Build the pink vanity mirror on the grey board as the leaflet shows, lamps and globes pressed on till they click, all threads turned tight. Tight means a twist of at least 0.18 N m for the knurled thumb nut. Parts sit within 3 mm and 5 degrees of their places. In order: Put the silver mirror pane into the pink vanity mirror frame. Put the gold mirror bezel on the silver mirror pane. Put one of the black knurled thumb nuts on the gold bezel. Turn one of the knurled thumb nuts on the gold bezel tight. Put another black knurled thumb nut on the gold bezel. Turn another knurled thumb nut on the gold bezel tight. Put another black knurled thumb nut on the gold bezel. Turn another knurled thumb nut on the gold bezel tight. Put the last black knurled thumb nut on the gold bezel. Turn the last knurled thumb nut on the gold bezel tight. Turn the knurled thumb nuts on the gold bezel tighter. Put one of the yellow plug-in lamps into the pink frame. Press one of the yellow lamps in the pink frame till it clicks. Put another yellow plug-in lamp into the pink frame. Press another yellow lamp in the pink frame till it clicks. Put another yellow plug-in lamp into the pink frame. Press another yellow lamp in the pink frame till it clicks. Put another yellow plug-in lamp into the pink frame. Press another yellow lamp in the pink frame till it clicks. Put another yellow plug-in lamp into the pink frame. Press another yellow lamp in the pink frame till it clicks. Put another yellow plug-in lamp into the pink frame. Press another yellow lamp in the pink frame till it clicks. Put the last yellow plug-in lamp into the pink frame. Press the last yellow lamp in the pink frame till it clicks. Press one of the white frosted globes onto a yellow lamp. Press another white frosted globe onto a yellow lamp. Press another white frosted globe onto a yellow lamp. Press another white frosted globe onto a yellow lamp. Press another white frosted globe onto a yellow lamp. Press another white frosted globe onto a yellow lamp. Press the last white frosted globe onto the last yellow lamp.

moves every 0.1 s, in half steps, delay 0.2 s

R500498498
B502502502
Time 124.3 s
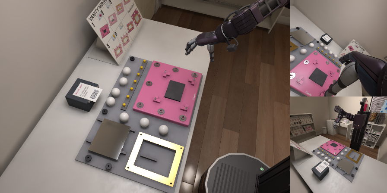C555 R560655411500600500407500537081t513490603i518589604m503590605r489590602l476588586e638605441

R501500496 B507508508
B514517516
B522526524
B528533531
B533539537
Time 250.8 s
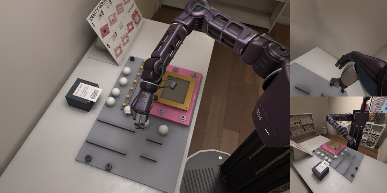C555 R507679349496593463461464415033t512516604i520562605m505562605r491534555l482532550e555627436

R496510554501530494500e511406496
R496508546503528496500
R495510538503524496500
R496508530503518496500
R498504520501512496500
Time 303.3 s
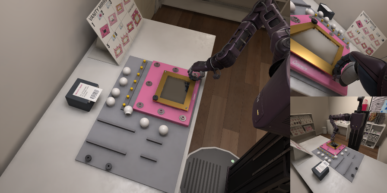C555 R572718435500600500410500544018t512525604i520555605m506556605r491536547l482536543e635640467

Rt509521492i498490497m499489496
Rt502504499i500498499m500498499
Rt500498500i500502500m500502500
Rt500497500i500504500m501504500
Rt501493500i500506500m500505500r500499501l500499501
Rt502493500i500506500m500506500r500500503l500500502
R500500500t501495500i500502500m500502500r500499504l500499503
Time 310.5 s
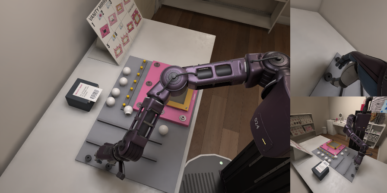C555 R474717326500600500405500531034t512516605i520563605m506563606r491534555l482533550e532647372

R505532497
R505540497
R505540497
R502534498
R502524500
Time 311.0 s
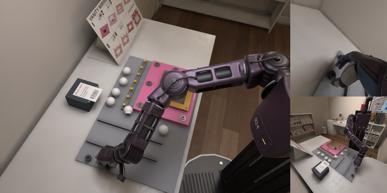C555 R474722326500600500405500531034t512516605i520563605m506563606r491534555l482533550e533652370

hold
R502502498
hold
Rt500506500i500495500m500494500
hold
Rt500506500i500495500m500494500
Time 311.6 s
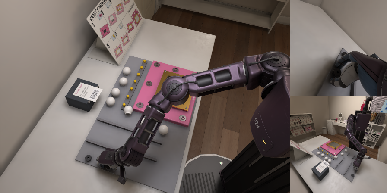C555 R474729326500600500405500531034t512516605i520563605m506563606r491534555l482533550e534655368

Rt500505500i500495500m500494500
Rt500502500i500495500m500494499
Rt500500499i500495500m500499499
Rt500503499i500499500m500497499
Rt501509498i500499499m499496498
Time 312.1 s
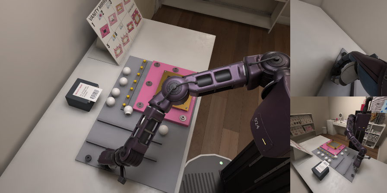C555 R474729326500600500405500531022t513522605i520555605m506556606r491534555l482533550e534655368

Rt501513497i499497499m499494498r500500498l500500498
hold
Rt500510498i499496499r500500497l501500498
Rl501500498
Rr500500498
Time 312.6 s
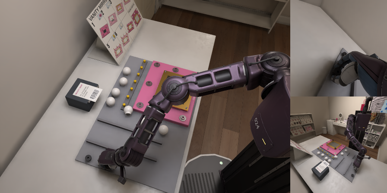C555 R474729326500600500405500531019t513523604i520555605m505555606r492534554l482533549e534655368

hold
Rr500500498l500500498
hold
hold
R502498498r500501498l500501498
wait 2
R502478500
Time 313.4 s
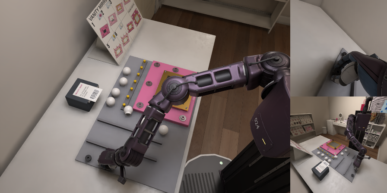C555 R474729326500600500405500531020t513523605i520554605m505555606r492534550l482533545e534655368

R502454498t499510498r500501499l500501499
R502432498
R502418500
R502426500
R502446498t501512497i499495499m500494498r500501499
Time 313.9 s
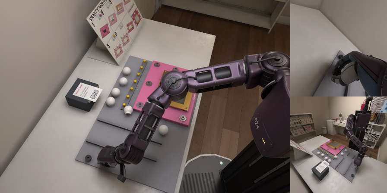C555 R474720326500600500405500531020t512523605i520554605m505555606r492535548l482535543e533650371

R502472498m500493498
hold
R502498498
Rt501510497m500494498
Ri500496498 B500500499
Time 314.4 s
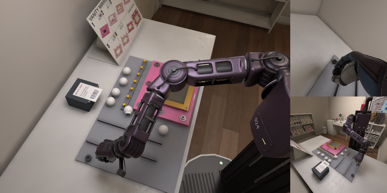C555 R474709326500600500405500531019t512523605i520554605m505555606r492536547l482535543e531644375

B500498491
Rt500510498i500496499 B499495477
B497491460
B496488446
B496486437
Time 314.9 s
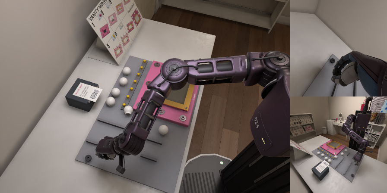C555 R474709331500600500406500534019t512523604i520554605m505555606r492536547l482535543e533644378

B496486433
B496486433
B496487437
B497488446
B498491461
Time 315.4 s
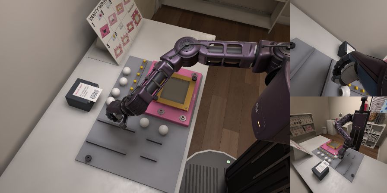C555 R480709374500600500416500555019t512523605i520554605m505555606r492536547l482535543e547644406

B499495477
hold
hold
hold
hold
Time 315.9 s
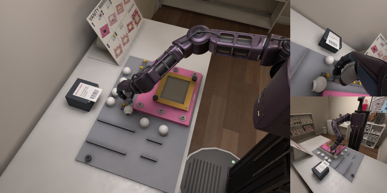C555 R487709397500600500424500565019t512523605i520554605m505555606r492536547l482535543e558644420

hold
hold
hold
R515498497500492500500
R529500497500484500500
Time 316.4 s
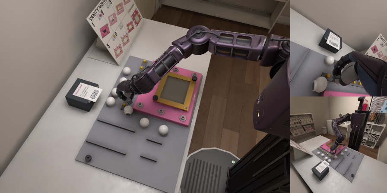C555 R487709396500600500424500565019t512523605i520554605m505555606r492536547l482535543e558644420

R545500498500474500500
R556498496500468500500
R562498495500464500500t501511497i499495498
R562500495500464500500t501512497e533484553
R564502496500464500500t502513496i498494498m500493498e534486549
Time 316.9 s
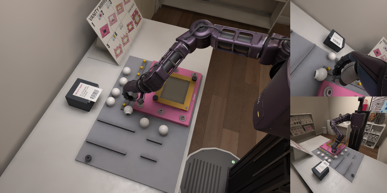C555 R495709396500600500414500551019t512523605i520554605m505555606r492536547l482535543e562643429

R564500496500464498500t502514496
R564500496500462498500
R562500495498462498500t501513496
R562500495498464500500
R562500495500464500500
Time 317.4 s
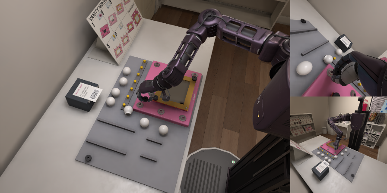C555 R512709395500600501402500519019t513523605i519554605m505555606r492536547l482535543e572640442

R562500495500462500500e540490534
R562500495500462498500t500511498i500495499m500494498e540484534
R564500496500464498500t500512497i500494498m500493497e539486530
R562500495500464500500t500513496e540488528
R562500495500464500500t500511497i499495499m500494498
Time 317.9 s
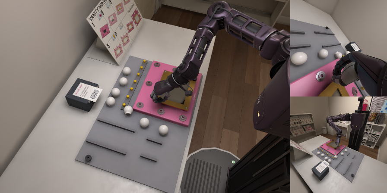C555 R526709395499600500401499489019t513523604i519554605m505555606r492536547l482535543e583638452

R562500495500464500500t500513497i499495499m500494498
R562500495500464498500i499494499m500493498
R562500495500464498500t500512497i499494498
R562500497498464498500t501513496m500493497
R558500496498466498500e543500518
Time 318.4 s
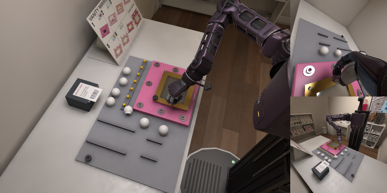C555 R545709394499600500411499454019t512523605i520554605m505555606r492536547l482535543e593635458

R545500496500472500500e536508513
R533500496500480500500t501511497i499495499m500494498e523500508
R517500497500490500500t500509498i499496499m500495498e513500505
R505500497e504500501
hold
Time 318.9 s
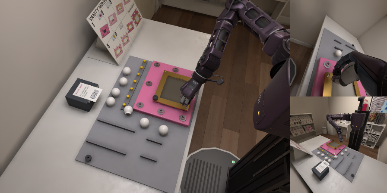C555 R557709393499600500426499432019t512523604i520554605m505555606r492536547l482535543e602635462

Rt501510498
R500502498
R501518496
R501532494
R501532496
